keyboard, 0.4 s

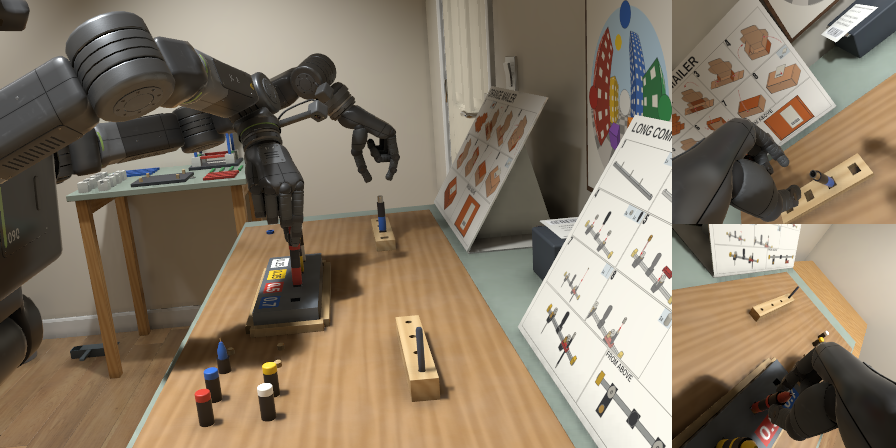R -90 251 969, 0 100 0, 32 0 -95, 4, tips 16 32 124, 16 59 126, 6 45 63, -10 43 56, -22 42 51. L 59 231 1290, 0 100 0, -100 0 0, 13, tips 15 -27 124, 15 -67 125, 7 -43 74, -10 -40 66, -21 -39 59. Base. Camera 371, -2 24 97, 100 10 0

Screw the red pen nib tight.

R> w1 q4 x1 thumb -2 -6 1 index 0 5 1 middle 0 0 -1 ring 0 0 -1 L> x1
